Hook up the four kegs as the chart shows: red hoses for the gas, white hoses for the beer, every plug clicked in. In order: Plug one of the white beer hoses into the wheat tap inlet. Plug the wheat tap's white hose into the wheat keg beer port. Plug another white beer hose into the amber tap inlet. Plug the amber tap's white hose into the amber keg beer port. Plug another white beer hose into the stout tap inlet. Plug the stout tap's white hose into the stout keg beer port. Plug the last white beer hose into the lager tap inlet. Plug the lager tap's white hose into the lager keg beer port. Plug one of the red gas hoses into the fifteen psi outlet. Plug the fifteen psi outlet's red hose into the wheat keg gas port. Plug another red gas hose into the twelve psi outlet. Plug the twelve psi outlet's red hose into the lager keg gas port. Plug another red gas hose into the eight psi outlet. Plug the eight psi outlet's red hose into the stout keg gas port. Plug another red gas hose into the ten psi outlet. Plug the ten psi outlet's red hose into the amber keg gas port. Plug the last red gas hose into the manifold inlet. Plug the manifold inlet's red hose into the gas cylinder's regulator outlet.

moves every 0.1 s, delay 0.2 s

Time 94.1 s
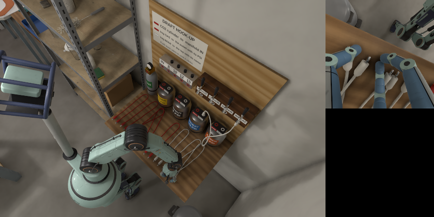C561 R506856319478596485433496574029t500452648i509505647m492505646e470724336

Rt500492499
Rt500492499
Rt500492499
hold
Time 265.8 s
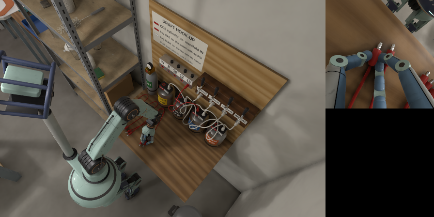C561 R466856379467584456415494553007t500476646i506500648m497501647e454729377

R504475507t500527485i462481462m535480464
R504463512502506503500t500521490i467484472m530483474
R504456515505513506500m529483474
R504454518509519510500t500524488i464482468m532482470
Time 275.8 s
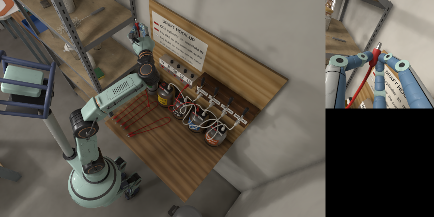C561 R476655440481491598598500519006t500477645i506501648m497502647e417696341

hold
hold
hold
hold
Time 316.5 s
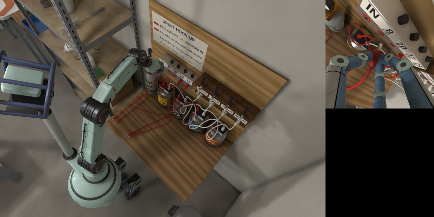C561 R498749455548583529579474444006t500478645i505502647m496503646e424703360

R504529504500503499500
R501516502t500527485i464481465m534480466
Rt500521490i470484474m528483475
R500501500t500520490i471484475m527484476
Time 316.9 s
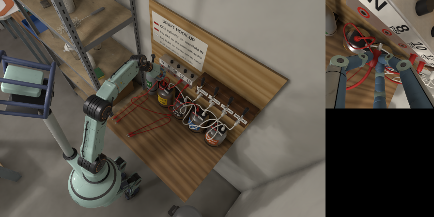C561 R500764457553581525572473436006t500478645i505502647m496503646e426705365

hold
Rt500521490
hold
hold
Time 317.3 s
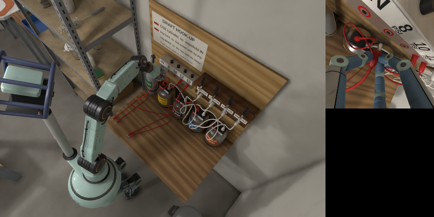C561 R500764457553581525572473436006t500477645i506502647m496503646e426705365

hold
hold
hold
hold
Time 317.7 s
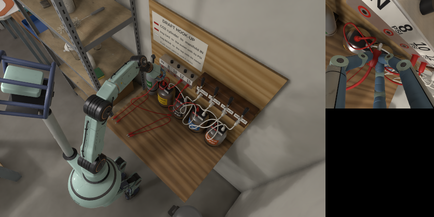C561 R500764457553581525572473436007t500477645i506501647m496503646e426705365

hold
hold
hold
hold
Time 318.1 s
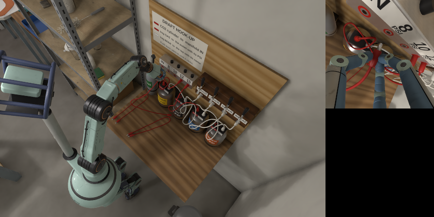C561 R500764457553581525572473436007t500477645i506502647m496503646e426705365

hold
hold
hold
hold
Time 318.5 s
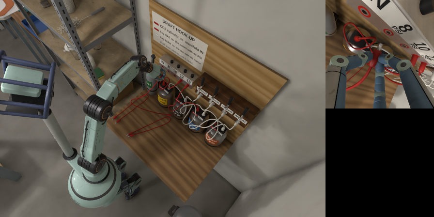C561 R500764457553581525572473436007t500477645i506502647m496503646e426705365

hold
hold
hold
hold
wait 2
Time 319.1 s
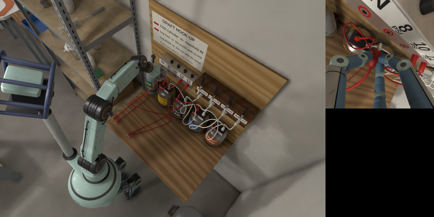C561 R500764457553581525572473436007t500477645i506502647m496503646e426705365

hold
R502500502500501501500
R505500505501502501500
R507500507501503501500
R507500506501503501500
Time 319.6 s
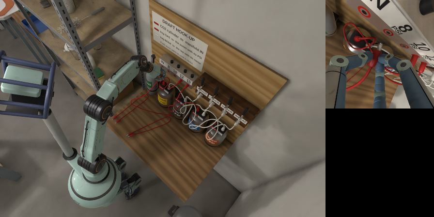C561 R501764457552582524572473436007t500477645i506502647m496503646e426706365

R506500506501503501500
R506499506501502501500
R505500505501501501500
R504500504
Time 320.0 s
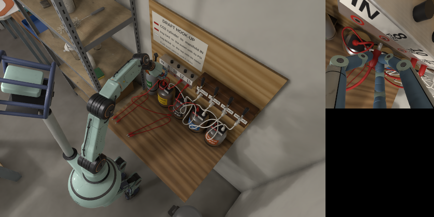C561 R503764460552582523569475432007t500477645i506502647m496503646e428708369

R503500503
R503500503
hold
hold
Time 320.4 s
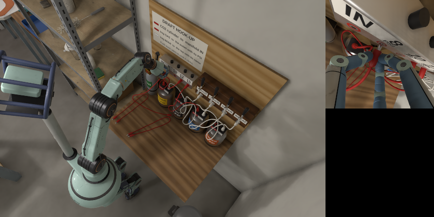C561 R505764462552582524569477431007t500477645i506502647m496503646e430710371

hold
hold
hold
R502500502501500499500
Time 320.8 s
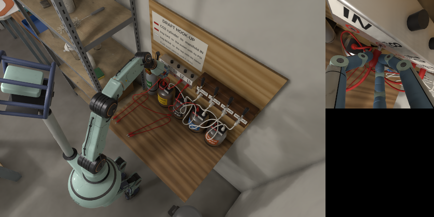C561 R506764462552582524569477431007t500477645i505502647m496503646e430710371

R504500505502500498500
R505500506t500523489i469484473m529483474
R506500507t500525486i467482468m532481469
R506501507t500528484i464480463m535480464
R506501507t500529483i463480461m536479462
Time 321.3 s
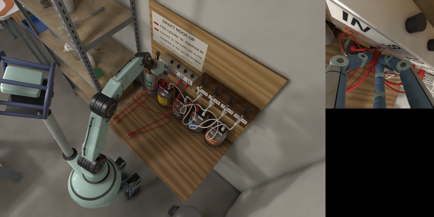C561 R507764463553581525568476431006t500477645i505502647m495503646e431711372

R507501508
R507501508
Ri465479462
R505501505m537479462
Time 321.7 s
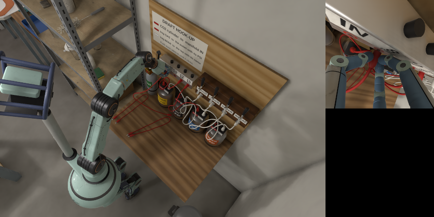C561 R507764464553581524568476431006t500478645i503502646m494503647e432712374

hold
hold
hold
hold
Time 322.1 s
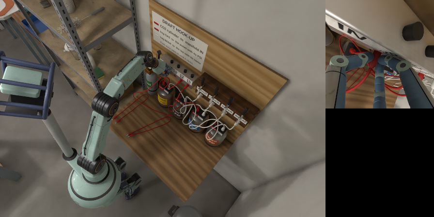C561 R508764465553581525569476431006t500479644i503502646m494503647e432713374

R504501505
R503501503
R502501502
R502501502
R502501502
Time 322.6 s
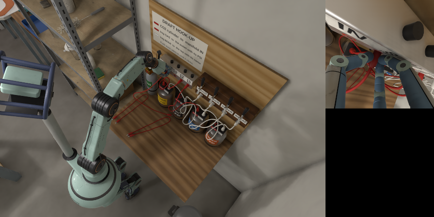C561 R508764465553581525569477431006t500478644i504502647m494503647e432712374

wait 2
Rt500493499i495497495m506497495
Rt500483499i505503500m497502500
Rt500484499
Rt500487500i509506501
Rt500501501i512507503
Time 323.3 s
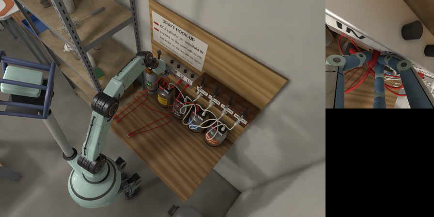C561 R508764464553581525568477431012t500472644i504502646m492503646e432712373

Rt500507501i515506504
Rt500508501i519507507
Ri521506507
Ri521504507
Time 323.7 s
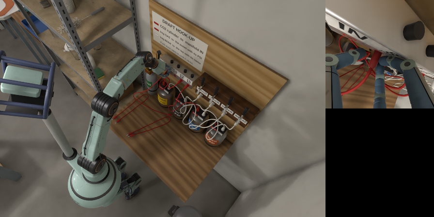C561 R508764465553581525568476431019t500465644i505505644m491506647e431712373

Ri521502507m502498499
Ri521501506m502497498
Ri521500506m502496498
Ri521501506
R502498503m501497499
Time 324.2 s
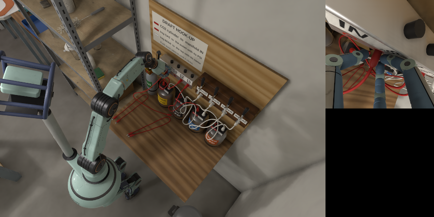C561 R508764464553581525568476431017t500469645i508505646m492505647e431712373

R495490499i521502505m500498500
R486481494i520503504
R474479484500499501500i514503501m499499501
R464484478501498502500i498503498m499502501
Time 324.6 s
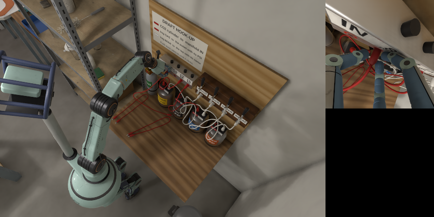C561 R506761463554581525568477430022t500469645i517504650m492503646e431711372

R457495490508496505500t500499501i486500496
R453508509514493509500t500498501i485498497m500502500
R453519521516492512500
R455527524517492513500t500498501
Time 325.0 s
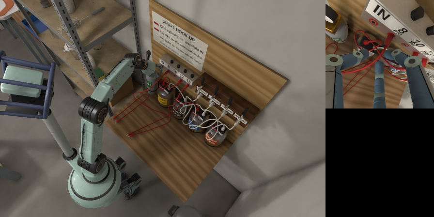C561 R490757458549580534572485432024t500468645i517507648m491504647e423702360

R460534520516492511500i497499499
R466541515514492508500
R472547511511492504500
R477550507509493500500
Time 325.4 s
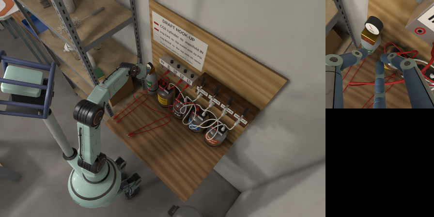C561 R471769468531576557580512441020t500466646i509505647m491505647e419700355

R482552503507493496500
R485554500506493494500
R489554498504494492500
R492556496503495491500
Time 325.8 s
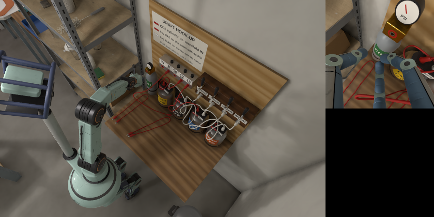C561 R462790470525568569586517451020t500466647i508505647m491505647e420701357

R498556494501498490500
R504556491499501490500
R513552486496506491500
R521549481493510491500
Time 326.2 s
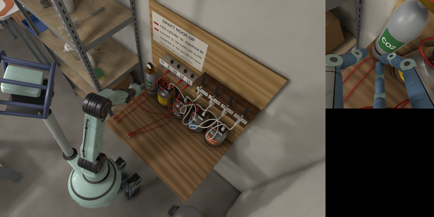C561 R460814468530562572590507456020t500466647i508505647m491505647e423707369

R530540477490513492500
R535532472489516494500
R540524469489518497500
R542517468491519500500
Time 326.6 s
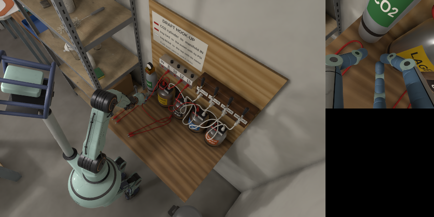C561 R471833459548565559582490444020t500466647i508505647m491505647e428716381

R544510467493521503500
R546505468495521505500
R546501470497521507500
R544500473500520509500
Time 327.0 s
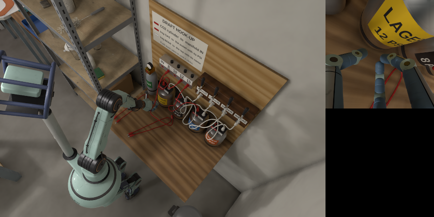C561 R489840444561572534563483424020t500466647i508505647m491505647e433720383

R541504477503518510500
R535509483504515509500
R521516490503509505500
R507520497
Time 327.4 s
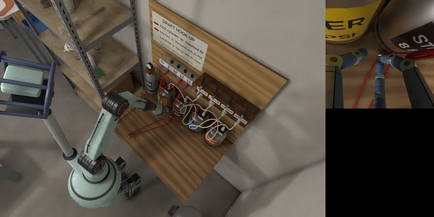C561 R508842433558579519542491410020t500466647i508505647m491505647e441721380

R501514500
R500505500500500500500
hold
hold
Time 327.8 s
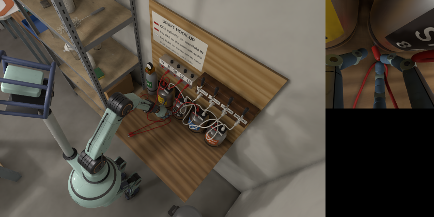C561 R511848431557581517537493407020t500466647i508505647m491505647e446726381

hold
hold
hold
hold
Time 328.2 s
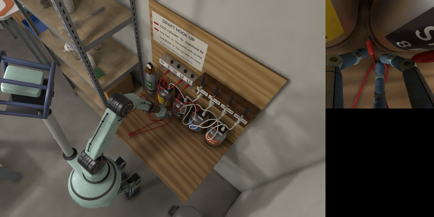C561 R511848431556581517537493407020t500466647i508505647m491505647e446726381

hold
hold
hold
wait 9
R502502498501494498500
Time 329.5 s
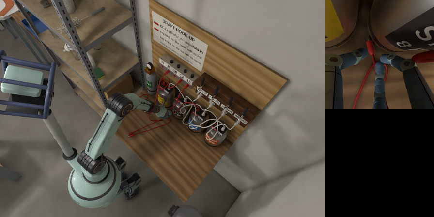C561 R511848431556581517537493407020t500466647i508505647m491505647e446726381

R504504495502487496500
R504505494502484496500
R502506494502485497500
R500507497502491498500
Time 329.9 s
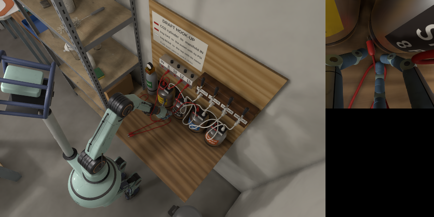C561 R512849430557579523545493411020t500466647i508505647m491505647e447726380

R500508500501496499500
R500508501
R500507500
R500504500
